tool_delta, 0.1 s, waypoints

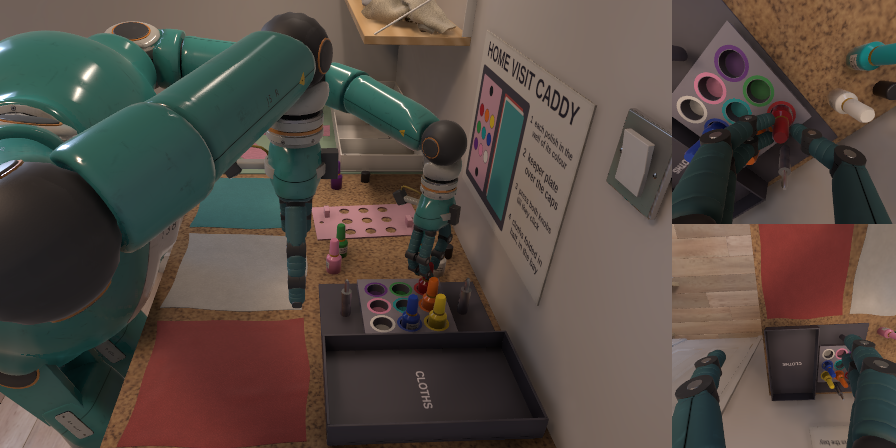R -37 360 522, 0 100 0, -7 0 100, 126, tips 0 -75 146, 12 74 147, -12 74 147. L 185 558 783, 2 100 -3, 66 1 75, 17, tips 0 16 146, 12 -18 147, -12 -18 147. Base. Camera 1411, 1 52 85, 100 -3 0

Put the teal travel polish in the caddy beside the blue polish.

R500500500500500500500 L500500499499501500504t500504500i500500500m500499500 B499500500
